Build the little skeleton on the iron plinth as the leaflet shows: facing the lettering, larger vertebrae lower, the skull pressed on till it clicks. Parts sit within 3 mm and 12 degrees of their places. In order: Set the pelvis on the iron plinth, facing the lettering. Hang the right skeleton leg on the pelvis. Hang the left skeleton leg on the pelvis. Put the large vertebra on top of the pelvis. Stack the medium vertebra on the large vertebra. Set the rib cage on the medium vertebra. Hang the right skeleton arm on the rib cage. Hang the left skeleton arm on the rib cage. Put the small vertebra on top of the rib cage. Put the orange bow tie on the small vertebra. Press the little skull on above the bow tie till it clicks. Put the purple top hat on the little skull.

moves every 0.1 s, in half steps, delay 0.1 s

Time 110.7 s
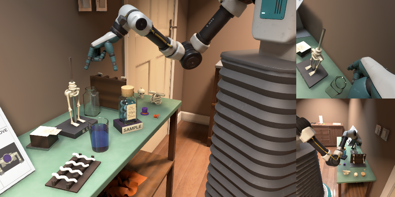C520 R458555489497599488400497505067t515491624i515603625m506543574r490540566l479539559e545550524

R595488552525534494500
R597500549526534492500
R601514550526532490500
R601528550524528490500
R601540552524526490500
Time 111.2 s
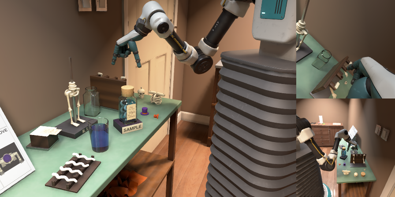C520 R482557502501600509405498531067t515491624i515603625m506543574r490540566l479539559e559556525

R595550552520522489500
R590558554518520489500
R582560554516518491500
R574564553513516492500
R559560545511512494500
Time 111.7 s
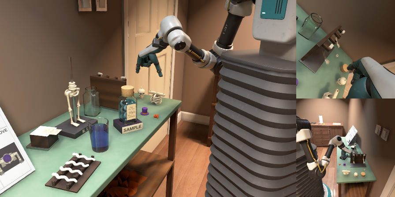C520 R503571516511597521412499547067t515491624i515603625m506543574r490540566l479539559e581557533

R547556536509510493500
R530546525509510495500
R517538517507508495500
R507522507
R502510500
